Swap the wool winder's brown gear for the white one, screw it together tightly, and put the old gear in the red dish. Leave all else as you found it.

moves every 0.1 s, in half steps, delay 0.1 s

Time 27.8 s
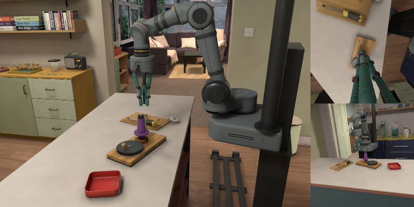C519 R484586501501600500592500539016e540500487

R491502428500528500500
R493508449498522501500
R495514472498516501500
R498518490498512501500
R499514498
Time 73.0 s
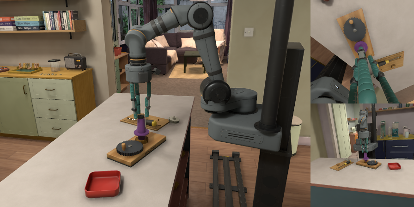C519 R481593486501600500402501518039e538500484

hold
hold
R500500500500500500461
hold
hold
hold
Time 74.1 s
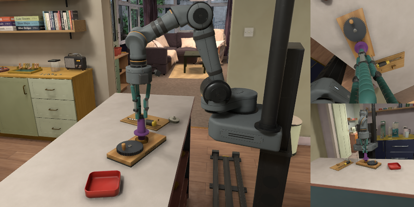C519 R481594486500600500402500518023e537500484

hold
R500488500
R498474501
R488464502
R474462504
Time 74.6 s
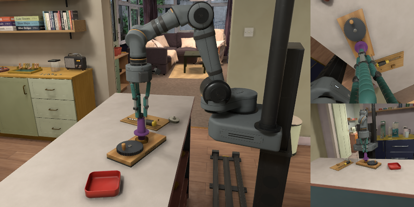C519 R481591486500600500402500518023e538499484

R451476506
R433494509e439520504
R427520511
R431542510
R439564509
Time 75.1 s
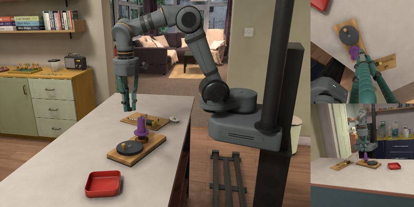C519 R468588488501600500402501518023e526503486

R443582509
R445592507
R446594506
R457592506
R467584504
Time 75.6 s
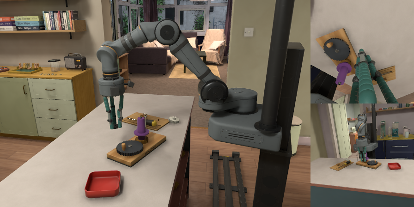C519 R453609491502600500402502518023e507514488

R484566502
R494548500
R499532498
R500518500
R500508500
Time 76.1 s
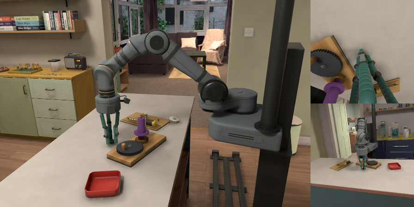C519 R448626491500600500402500518023e500522489

hold
hold
R502500499500500500514
hold
hold
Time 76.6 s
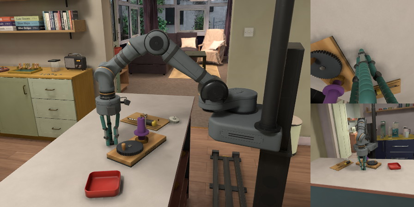C519 R448627491500600500402500518025e500522489

hold
hold
hold
R498488501
R500472500500500500513
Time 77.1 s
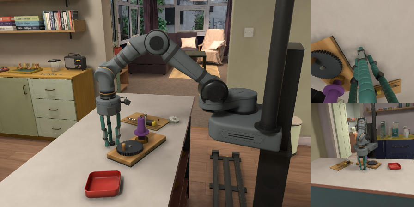C519 R449627491500600500402500518037e500522489

R506446500
R514426499
R529412497500502500500e548460492
R543406494500506500500
R550404491500506500500
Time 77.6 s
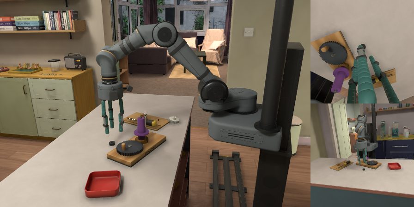C519 R453609491499600500402500520050e507515488

R551408493501506497500
R554422494501506497500
R559438492
R573462489499504498500
R579484489499504496500
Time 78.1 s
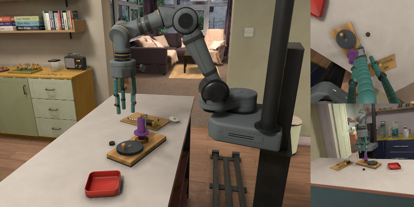C519 R467587488499600500403499524050e525504486

R569502490500504496500
R550514491501504497500
R528522495
R512524498499502498500
R504516500
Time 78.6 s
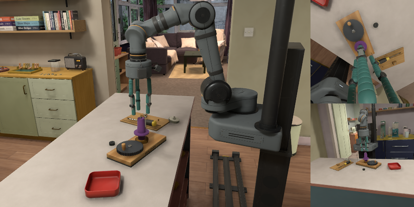C519 R481589486499600500404499527050e539499484

hold
R500500500
hold
hold
hold
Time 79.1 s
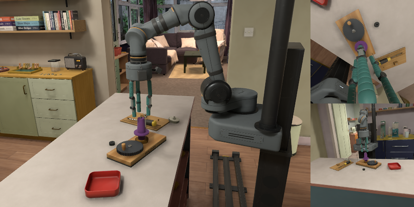C519 R481591486500600499404500528050e538499484

hold
R500512500
R500528500
R500544500502500499500
R500552500
R501544497
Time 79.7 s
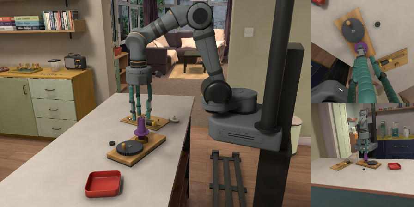C519 R481596486500600500404500528050e536500484

R502528499
R500512500
hold
R500500500
R500500500500500500460
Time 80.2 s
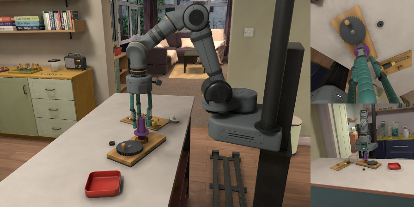C519 R481603486500600500404500528050e534501483

R500500500500500500460
R500500500500500500460
R500500500500500500460
R500500500500500500465
hold
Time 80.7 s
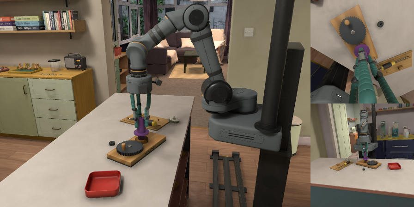C519 R481603486500600500404500528031e534501483

hold
hold
hold
hold
R500486500
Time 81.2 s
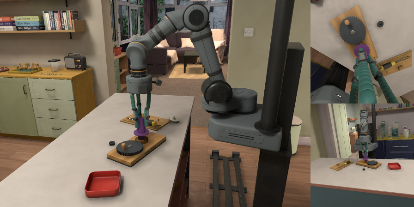C519 R481603486500600500404500528030e534501483

R500468500
R500442500e524494495
R500418500
R500402500
R501398502
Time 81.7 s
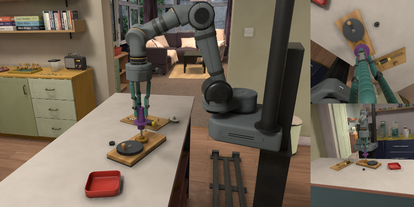C519 R481589486500600500404500528030e538500483

R496414506
R487436510
R466464524500502500500
R451488539
R445514545500502500500
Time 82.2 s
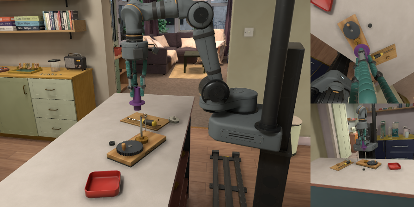C519 R477571490500600500404500528030e538499486

R445536545500504500500
R451562539
R457582534501502502500
R462594530501504502500
R464600529e455528507
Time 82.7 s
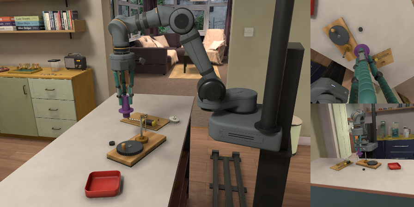C519 R464586501501600500405501531030e523504492

R469598525501504502500
R479590517
R488570509
R496546501499502503500
R501528497
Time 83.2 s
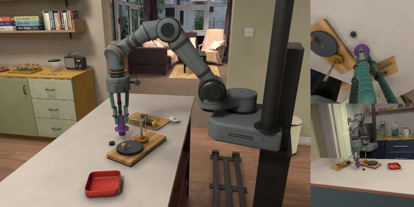C519 R458609506501600500406501533030e512511495

R502518499
hold
R500502500
R500500500
hold
R500500500500500500516
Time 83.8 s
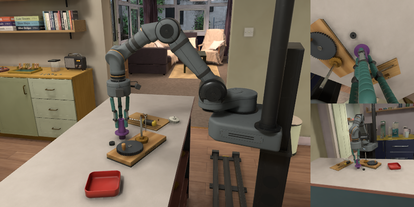C519 R458612506500600500406500534030e511512495

hold
hold
hold
hold
hold
R500488500
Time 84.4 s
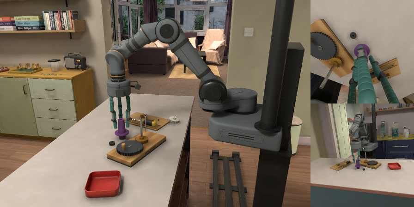C519 R458612506500600500406500534046e511512495

R500470500
R500444500
R504426499500500500492
R512424491
R523432482
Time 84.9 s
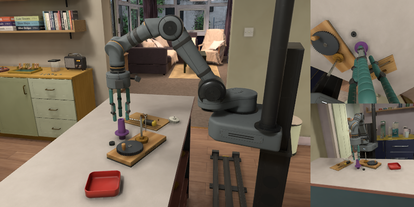C519 R458601505500600500406500533046e514509495

R544444464500498500500
R562456450
R575468439501498497500
R577484438501498497500e569480458
R564498449e559488464
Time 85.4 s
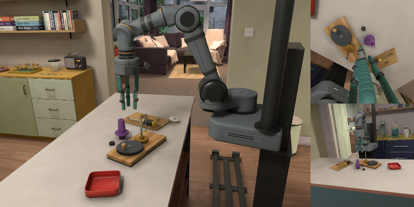C519 R471587495499600500405499532038e529502489

R546508463499498498500e538494477
R525518482
R512524491
R503516497
hold
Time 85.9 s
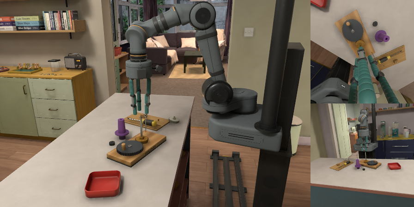C519 R481590486500600500405500531038e539500482

hold
hold
hold
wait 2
R500512500
R500526500500498500500
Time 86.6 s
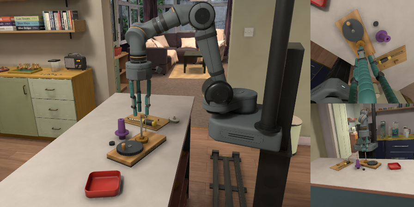C519 R481590486500600500405500531038e539500482

R500546500
R500564500
R500576500
R500578500
R500568500
